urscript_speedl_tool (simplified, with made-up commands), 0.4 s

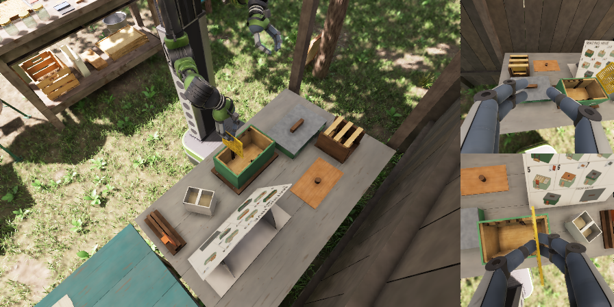R -49 801 593, 17 93 -31, -73 -9 -68, 0, tips 0 -8 145, 12 7 146, -12 7 146. L 132 683 945, 48 57 -66, -80 -1 -60, 29, tips 0 23 146, 12 -22 147, -12 -22 147. Base. Camera 1090, -5 84 54, 100 6 0

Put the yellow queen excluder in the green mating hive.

right: speedl(in_tool([0.000, -0.001, 0.000, 0.00, 0.00, 0.00]), a=5)
right: rq_move(255)
right: set_thumb([0.000, 0.000, 0.000])
right: set_index([0.000, 0.000, 0.000])
right: set_middle([0.000, 0.000, 0.000])
left: speedl(in_tool([0.000, 0.000, 0.000, 0.00, 0.00, 0.00]), a=5)
left: rq_move(197)
left: set_thumb([0.000, 0.000, 0.000])
left: set_index([0.000, 0.000, 0.000])
left: set_middle([0.000, 0.000, 0.000])
set_base([0.016, 0.112, 0.002])
